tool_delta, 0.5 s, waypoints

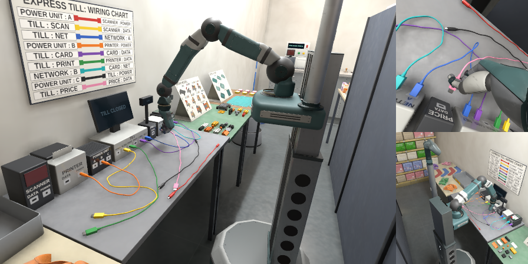R -172 475 1223, -48 80 36, 64 60 -47, 0, tips 51 52 112, 21 49 121, 5 37 70. Base. Camera 1343, 2 36 93, 100 -5 0

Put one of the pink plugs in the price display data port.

R489490545501497497500t495502501i500499500m500500500 B500500500
